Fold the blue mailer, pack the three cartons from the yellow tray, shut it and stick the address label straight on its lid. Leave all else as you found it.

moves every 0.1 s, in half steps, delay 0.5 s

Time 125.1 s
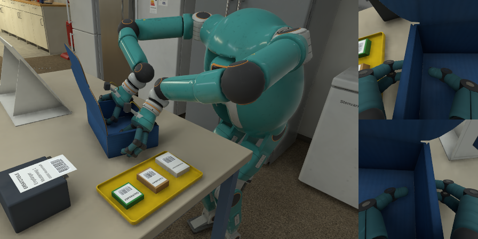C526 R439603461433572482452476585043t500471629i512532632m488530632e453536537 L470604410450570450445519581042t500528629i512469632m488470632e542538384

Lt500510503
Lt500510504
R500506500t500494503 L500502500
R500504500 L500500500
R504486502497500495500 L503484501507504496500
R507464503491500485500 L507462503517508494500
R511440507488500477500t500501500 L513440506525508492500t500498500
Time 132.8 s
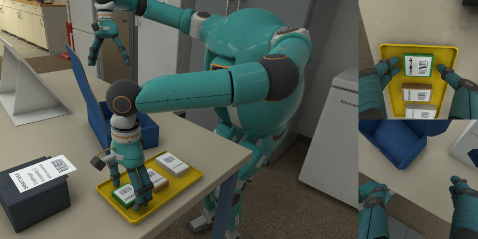C526 R442558491508596473404515522126t500424646i512574647m488574647e459513578 L482602367500600500428500569078t500548645i512453647m488453647e555531375

Lt500495500i500505500m500505500
Li500505500m500505500
Lt500495500i500505500m500505500
Lt500495500i500505500m500505500
Lt500495500i500505500m500505500
Lt500495500i500505500m500505500
Lt500495500i500505500m500505500
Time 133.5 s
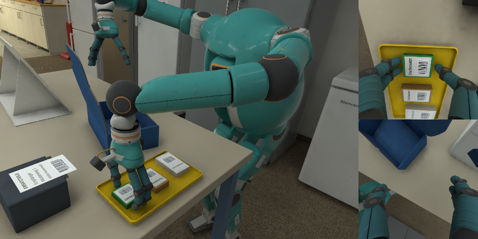C526 R442558491508596473404515522126t500424646i512574647m488574647e459513578 L481602367500600500428500569067t500542645i512458647m488459646e555532375

Lt500495500i500505500m500505500
Lt500500501i500501500m500501500
Lt500497500i500502500m500502500
Lt500493499i500505499m500504499
Lm500505500
Lt500492499
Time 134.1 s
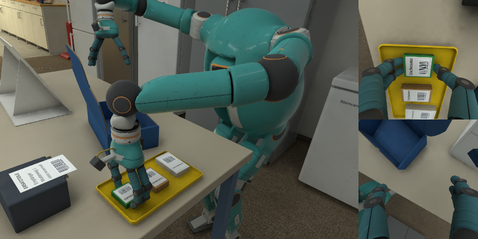C526 R442558491508596473404515522126t500424646i512574647m488574647e459513578 L481602367499600500428500569058t500538646i512463647m488464646e555532375

L502508499i500505500m500505500
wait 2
L502472499
L500436504500502500500
L494416520500512500500
L491424540499524498500
L482432567500540500500
L477438591502554499500e476464514
L479444597502560499500
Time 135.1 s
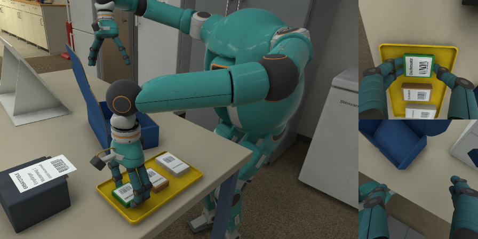C526 R442558491508596473404515522126t500424646i512574647m488574647e459513578 L482598367500600500428500569056t500537645i512464647m488464647e556528375

L487452587500564500500
L506470564502564499500
L525486541502564499500
L535496528502566499500
L541500525501566497500
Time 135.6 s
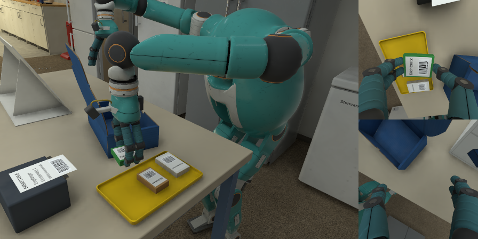C526 R442558491508596473404515522126t500424646i512574647m488574647e459513578 L478578384500600500456500590056t500537645i512464647m488464647e552519377

L539500523499566498500
L536500525500566500500
L529502532502560499500
L516502542502554499500
L489502560502542499500
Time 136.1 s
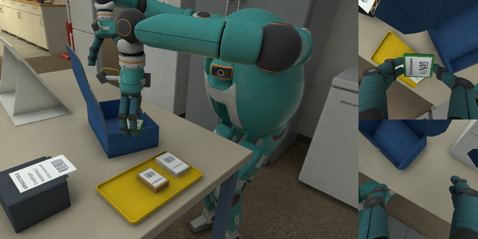C526 R442558491508596473404515522126t500424646i512574647m488574647e459513578 L483572398500600500518500598056t500537645i512464647m488464647e555517376

L466504579502530499500e441500531
L446504593500522500500
L435504602500516500500
L432504604500514500500
L432504604500514500500
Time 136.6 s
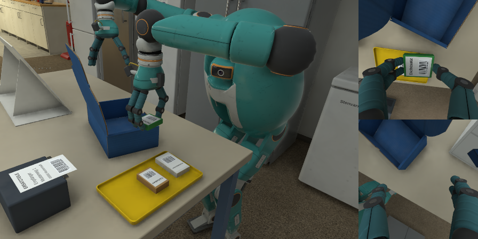C526 R442558491508596473404514522126t500424646i512574647m488574647e459513578 L490573408500600500568500573056t500537645i512464647m488464647e556518375

L434504603500516500500
L436506599501514502500
L442520579501512502500
L454534551499508503500
L467552520
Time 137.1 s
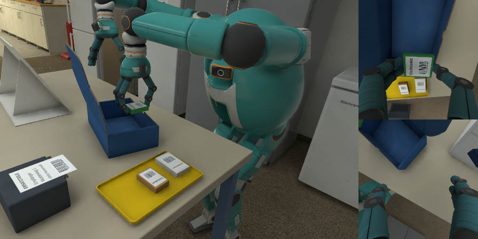C526 R442558491508596473404514522126t500424646i512574647m488574647e459513578 L474574434500600500581500559056t500537645i512464647m488464647e532519393

L477564497500502500500
L485568490
L489566493
L493558497
L497550499
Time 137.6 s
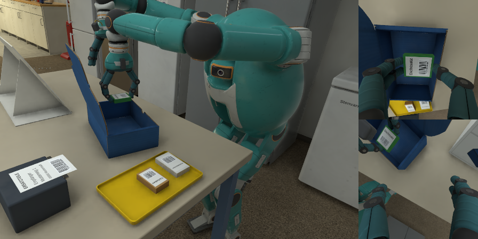C526 R442558491508596473404514522126t500424646i512574647m488574647e459513578 L459579455500600500587500550056t500537645i512464647m488464647e519523412

L499538498
L500528500
L500514500
hold
hold
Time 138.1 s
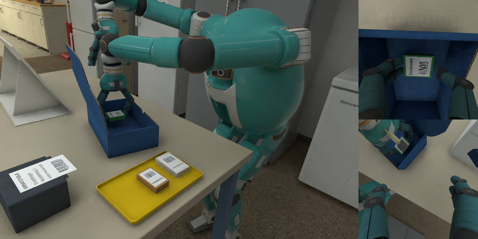C526 R442558491508596473404514522126t500424646i512574647m488574647e459513578 L456597454501600500587500550056t500537645i512464647m488464647e518533414

hold
L500502500t500497500i500503500m500503500
L500504500t500501500i500501500m500501500
Lt500501500i500498500m500498500
L500498500t500502500i500497500m500497500
L500470500500500500500t500503500i500495500m500495500
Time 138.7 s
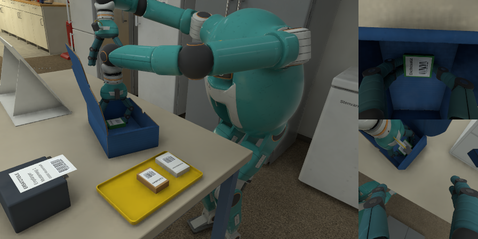C526 R442558491508596473404515522126t500424646i512574647m488574647e459513578 L456602454500600500587500550056t500537645i512464647m488464647e518535414

L500438500t500504500
L504422502
L510420505
L519412512
L528412509500494500500t500504500i500496500m500496500
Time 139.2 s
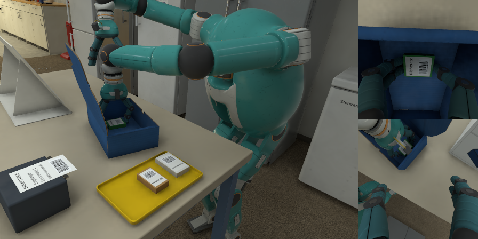C526 R442558491508596473404515522126t500424646i512574647m488574647e459513578 L456600454500600500587500550061t500540646i512461647m488461647e518534414

L541446471500470500500t500512500i500487500m500487500
L550482428500442500500t500513500i500486500m500487500
L554500407502430499500i500490500m500490500e559492416
Re503492501 L554502404502428499500e563488422
L553502405500428500500e565492430
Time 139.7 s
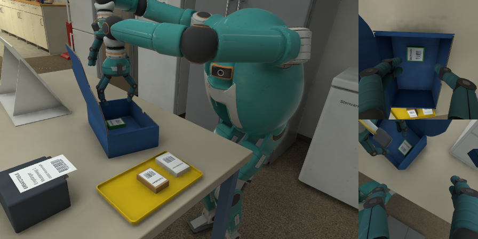C526 R442558491508596473404515522126t500424646i512574647m488574647e459513578 L460577456499600500586501551068t500543645i512458647m488458647e520521411

L554500407500428500500
L554502407500430500500
L553500405500430500500
L551500406499430498500
L551504406501428497500
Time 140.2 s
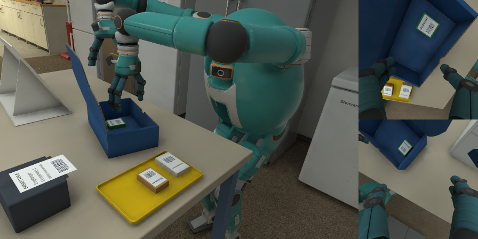C526 R442558491508596473404514522126t500424646i512574647m488574647e459512578 L474574432499600500540500592094t500556646i512445647m488445647e536518390

L544510403500432500500
L536520397500434500500
L527528393500436500500
L521532399500442500500e538504486
L513522436497466499500
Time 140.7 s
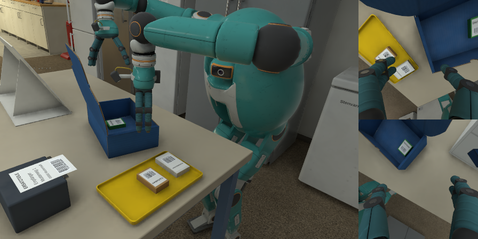C526 R442558491508596473404515522126t500424646i512574647m488574647e459512578 L488575406500600500473500596094t500556646i512445647m488445647e556517375

L504506479
hold
L499500503500500500500
hold
hold
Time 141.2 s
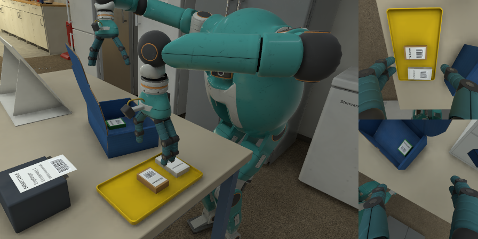C526 R442558491508596473404515522126t500424646i512574647m488574647e459512578 L495582381500600500428500570094t500556646i512445647m488445647e569519370

hold
L499540503
L499578503
L501582502500498500500
L502566499
L502550499
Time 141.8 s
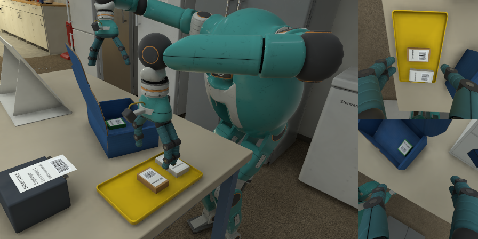C526 R442558491508596473404514522126t500424646i512574647m488574647e459512578 L495582381500600500428500569094t500556646i512445647m488445647e569519370

L500532500
L500516500
hold
hold
Lt500493500i500504500m500503500
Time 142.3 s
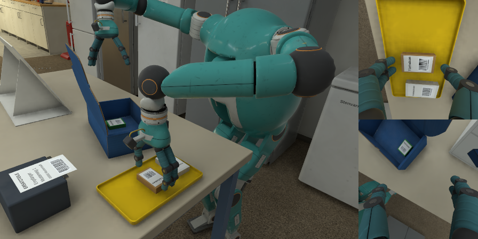C526 R442558491508596473404514522126t500424646i512574647m488574647e459512578 L495600381500600500427500569094t500556646i512445647m488445647e568527370

Lt500492500m500504500
Lt500494500i500504500m500504500
Lt500498500i500505500m500504500
Lm500504500
Li500505500m500504500
Lt500498500i500505500m500504500
Lt500497500i500505500m500505500
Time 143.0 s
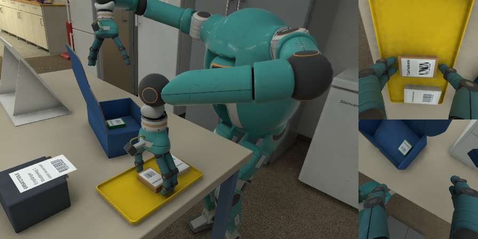C526 R442558491508596473404514522126t500424646i512574647m488574647e459512578 L495602381500600500427500569085t500550645i512448647m488448647e567528370

Lt500497500i500505500
Lt500497500i500505500m500505500
Lt500497500i500505500m500505500
Lt500502500i500499500m500505500
Li500499500m500505500
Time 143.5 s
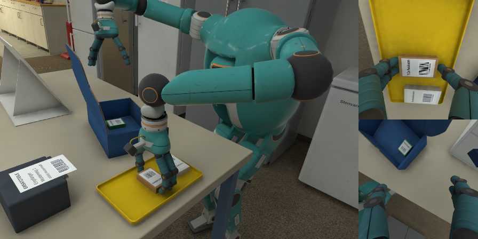C526 R442558491508596473404515522126t500424646i512574647m488574647e459512578 L495602381500600500427500569077t500548646i512455647m488453647e567528370

Lt500497500i500502500m500501500
Lt500491500i500506500m500503500
hold
Lt500492500m500504500
Li500506499m500505499
hold
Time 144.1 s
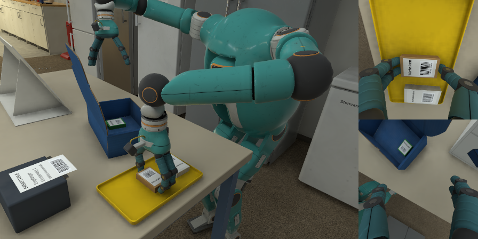C526 R442558491508596473404515522126t500424646i512574647m488574647e459512578 L495602381500600500427500569073t500548645i512458647m488458647e567528370

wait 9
L500466500
L499432503500502500500
L494420513500512500500
L489428528500522500500
L477434547500538500500
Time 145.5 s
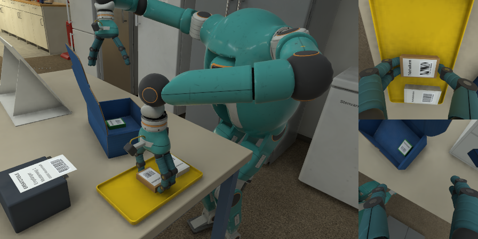C526 R442558491508596473404515522126t500424646i512574647m488574647e459512578 L495602381500600500427500569070t500546646i512459646m488458646e567528370

L471442564501554497500e461474517
L466448572501560497500
L465456574500562500500
L467474573500564500500
L467488573502564499500
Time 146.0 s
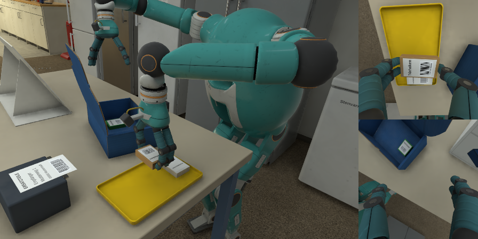C526 R442558491508596473404514522126t500424646i512574647m488574647e459512578 L493583387499600500440500580070t500546646i512459646m488458646e566520371

L465498574502562499500
L465500574500562500500
L467504573500564500500
L467504573500564500500
L467504573501562502500
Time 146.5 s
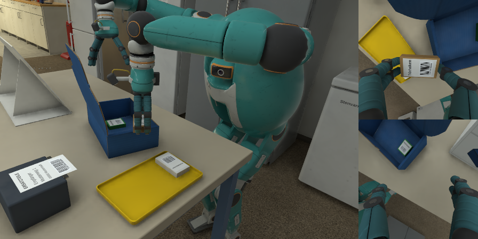C526 R442558491508596473404514522126t500424646i512574647m488574647e459512578 L484574407500600500496500600070t500546646i512459646m488458646e552517377

L467504573501562502500
L468506571500560500500
L469510565500556500500
L471524548500544500500
L473540525500528500500
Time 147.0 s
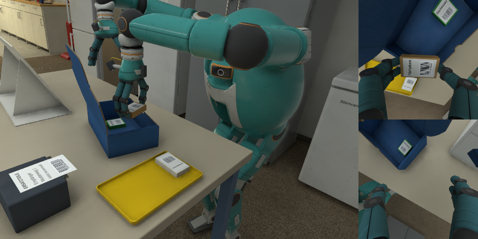C526 R442558491508596473404514522126t500424646i512574647m488574647e459512578 L475574428500600500554500584070t500546646i512459646m488458646e538519388

L478554506500514500500
L483562494
L488564491
L492560495
L495554496
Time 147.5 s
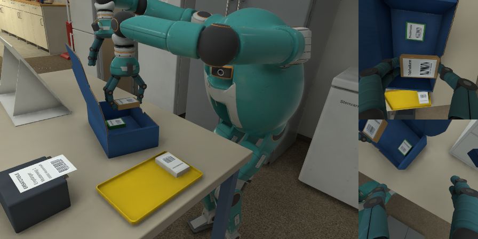C526 R442558491508596473404514522126t500424646i512574647m488574647e459512578 L466580443500600500586500552070t500546646i512459646m488458646e527523399

L498548497
L499536498
L500526500
L500514500
hold
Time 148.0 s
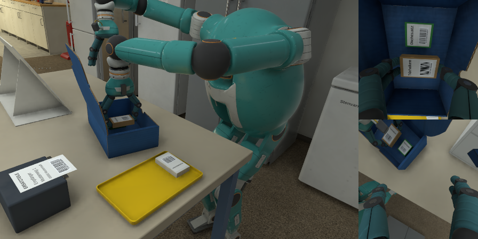C526 R442558491508596473404514522126t500424646i512574647m488574647e459512578 L463598441500600500587500550070t500546646i512459646m488458646e526532401

hold
L500502500t500496500i500503500m500502500
L500504500t500501500i500501500m500501500
Lt500502500i500498500m500498500
L500498500t500503500i500497500m500497500
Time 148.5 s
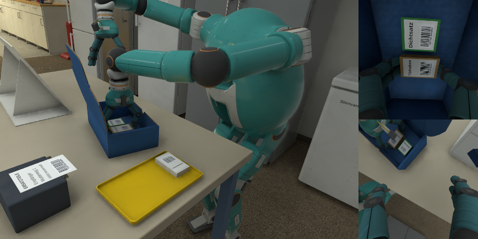C526 R442558491508596473404514522126t500424646i512574647m488574647e459512578 L463602441500600500586500550072t500547646i512459646m488458646e526535401

L500472500t500503500i500495500m500496500e497476499
L500440500500502500500t500504500i500493500m500494500
L504422502t500501500i500495500
L509420507
L519412512
L530412510502494499500t500502500i500496500m500496500
L539444476500466500500t500511500i500488500m500488500
L543482436500436500500t500512500i500488500m500488500
L547500418502422499500
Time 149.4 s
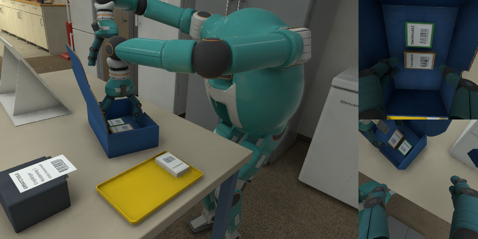C526 R442558491508596473404515522126t500424646i512574647m488574647e459512578 L464589442499600500587501549082t500551646i512452646m488452646e526526400

L547502416502420499500
L548500417500420500500
L547500418500420500500
L547500418500420500500
L548502417499420498500e566488463
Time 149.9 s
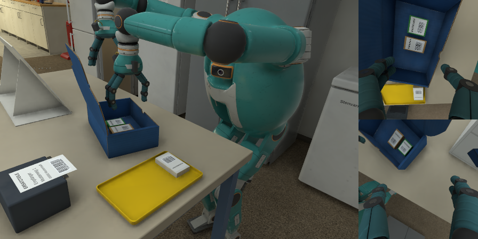C526 R442558491508596473404515522126t500424646i512574647m488574647e459512578 L473575434499600500566500575103t500561646i512441647m488441647e536519389

L555506425499422498500e574486465
L569514435500422500500
L590526453500422500500
L601538470500430500500
L566526486500456500500
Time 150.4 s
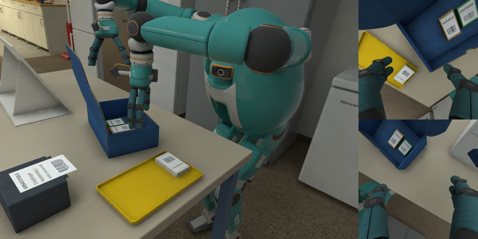C526 R442558491508596473404515522126t500424646i512574647m488574647e459512578 L486575411499600500496500600107t500563646i512439646m488439646e555517376

hold
hold
hold
hold
hold
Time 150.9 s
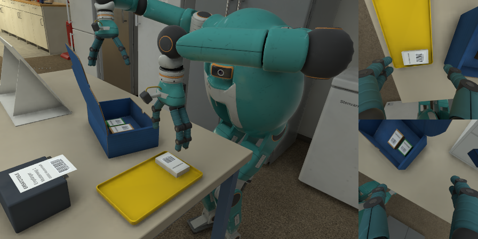C526 R442558491508596473404515522126t500424646i512574647m488574647e459512578 L508581397499600500433500574107t500563646i512439646m488439646e578517368

L498536501t500497500i500502500m500502500
L495570503t500493501i500505501m500505501
L495572503t500498500i500502500m500502500
L497556499t500496501i500504501m500503501
L500542500t500502500i500501500m500501500e496512500
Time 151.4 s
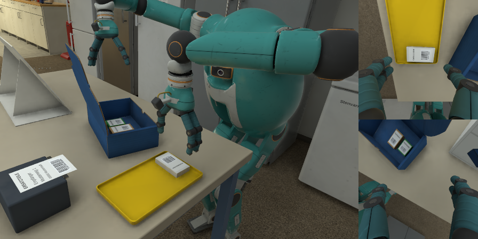C526 R442558491508596473404514522126t500424646i512574647m488574647e459512578 L509582397500600500431500572107t500563646i512439646m488439646e577517368

L500530500t500498500i500503500m500503500
L501518497t500501500i500500499m500500499
L506512494t500501499i500498500m500499500
L508510493m500498500
L508512493t500495499i500505500m500504500
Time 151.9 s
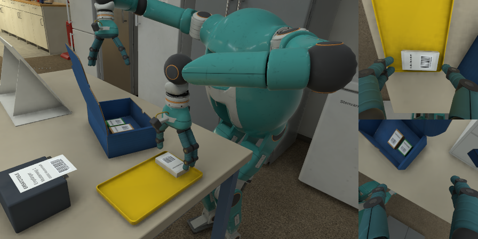C526 R442558491508596473404514522126t500424646i512574647m488574647e459512578 L508597398500600500431500572098t500558646i512443647m488442647e575524368

L508512493t500492500i500504500
L508512493i500504500
L507512496i500505500m500505500
Lm500505500
Li500505500m500505500
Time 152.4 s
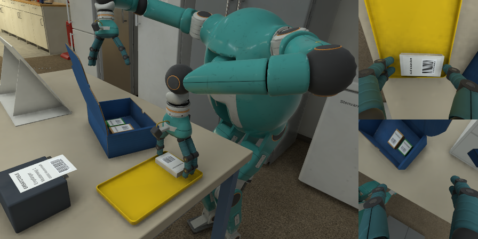C526 R442558491508596473404514522126t500424646i512574647m488574647e459512578 L509600397499600501431499572102t500561645i512442647m488443647e576524368

Lt500495502i500505500m500505500
Li500505500m500505500
Li500505500m500505500
Li500505500m500505500
L503510498t500494501i500505500m500505500
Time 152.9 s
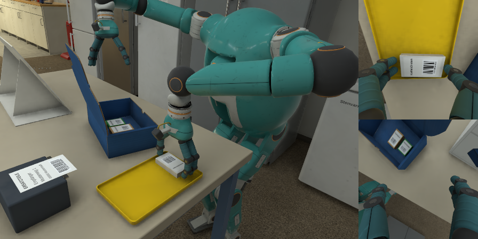C526 R442558491508596473404515522126t500424646i512574647m488574647e459512578 L509601397498600502431497572095t500562644i512450647m488450647e577524368

Li500505500m500505500
L503508498t500489501i500490500m500490500
L502502499t500491502i500483500m500482500
L503494501t500490501i500484499
L500492500t500497501i500493500m500493500
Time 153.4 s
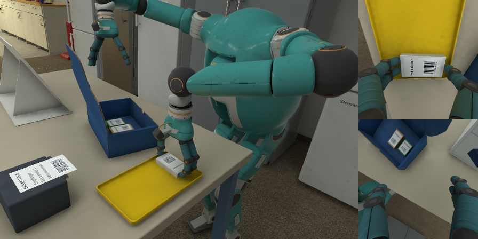C526 R442558491508596473404515522126t500424646i512574647m488574647e459512578 L509601396498600502431497572089t500563644i512457647m488457647e578524368

L502494499t500501500i500499500
L502500496t500503500i500501500m500502500
L504502495
Li500501500
hold
